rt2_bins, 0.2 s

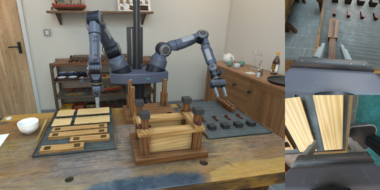R 429 -322 77, 0 0 -100, -100 0 0, 103. L 431 535 74, 71 0 -71, 0 -100 0, 50. Base. Camera 1673 -254 562, -93 16 -34, 18 98 0

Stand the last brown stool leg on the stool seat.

0 128 128 128 128 128 128 16 133 127 113 128 128 128 139 128 128 128
